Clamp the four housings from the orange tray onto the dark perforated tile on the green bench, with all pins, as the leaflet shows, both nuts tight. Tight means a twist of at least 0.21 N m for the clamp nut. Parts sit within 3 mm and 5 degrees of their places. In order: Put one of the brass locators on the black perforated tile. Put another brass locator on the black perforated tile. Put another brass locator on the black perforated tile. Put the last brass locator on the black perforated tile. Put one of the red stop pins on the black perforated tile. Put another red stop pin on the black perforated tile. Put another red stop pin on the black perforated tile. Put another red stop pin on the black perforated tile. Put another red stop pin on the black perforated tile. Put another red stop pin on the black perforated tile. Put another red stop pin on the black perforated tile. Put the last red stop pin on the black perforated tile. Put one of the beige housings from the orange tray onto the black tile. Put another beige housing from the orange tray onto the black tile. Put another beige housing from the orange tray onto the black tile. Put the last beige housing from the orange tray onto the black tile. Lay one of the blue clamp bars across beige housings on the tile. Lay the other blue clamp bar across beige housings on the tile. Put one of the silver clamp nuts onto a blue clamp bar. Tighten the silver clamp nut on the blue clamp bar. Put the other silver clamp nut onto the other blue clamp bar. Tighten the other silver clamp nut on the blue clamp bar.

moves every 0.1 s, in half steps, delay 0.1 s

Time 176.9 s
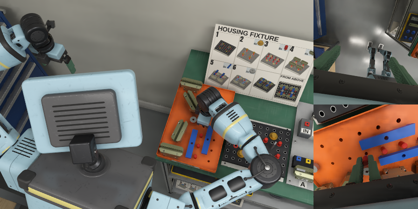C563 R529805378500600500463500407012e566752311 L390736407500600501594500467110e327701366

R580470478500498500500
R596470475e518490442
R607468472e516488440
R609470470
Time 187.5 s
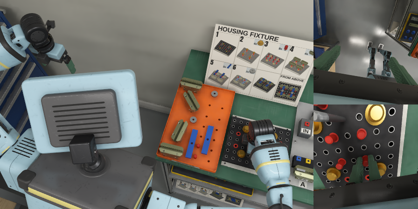C563 R570817352500600501479501402012e572757275 L390736407500600501594500467110e327701366

R500502500500500500510
hold
hold
R500492500
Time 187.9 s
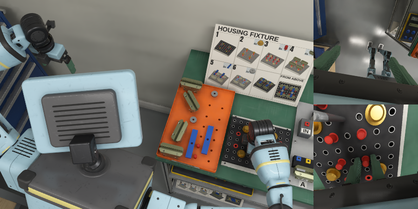C563 R570817352500600501479501402022e572757275 L390736407500600501594500467110e327701366

R500476500
R500448500
R500420502
R494410501
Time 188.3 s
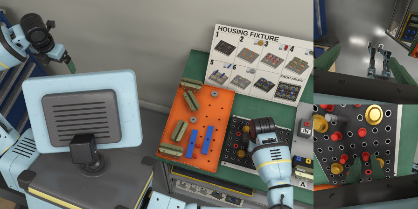C563 R570806352500600501479501402022e572756275 L390736407500600501594500467110e327701366

R484414502
R463438503
R435472505498500502500
R412502506498502502503
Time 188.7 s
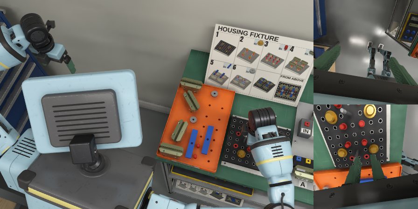C563 R562793353500600501479501402022e572753278 L390736407500600501594500467110e327701366

R400522507e502494527
R392530508e501494534
R390532507e498496544
R394532508e494496556
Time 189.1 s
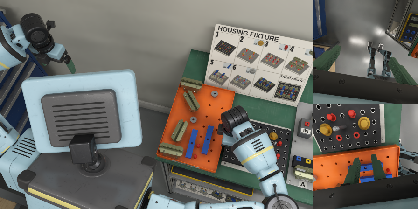C563 R539799354500600500478500402025e572752285 L390736407500600501594500467110e327701366

R400530509
R414534507500502502500
R435540503
R459540503
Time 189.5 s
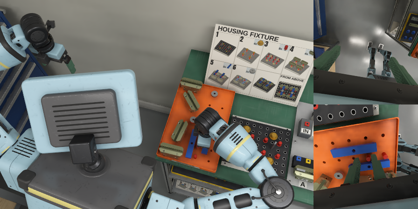C563 R520806356500600500477500403025e570753297 L390736407500600501594500467110e327701366

R482534502
R494524499
hold
hold
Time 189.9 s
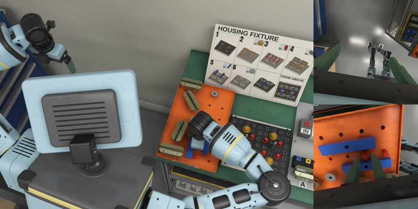C563 R518812356500600500477500403025e570755299 L390736407500600501594500467110e327701366

hold
R500516502500500500497
R502532500
R502530500
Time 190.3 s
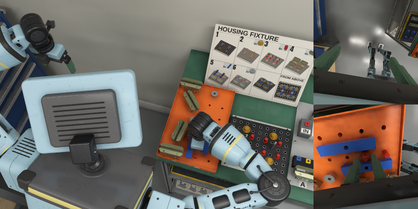C563 R518815356500600500477500403022e570756299 L390736407500600501594500467110e327701366

R500520500
hold
hold
R500500500
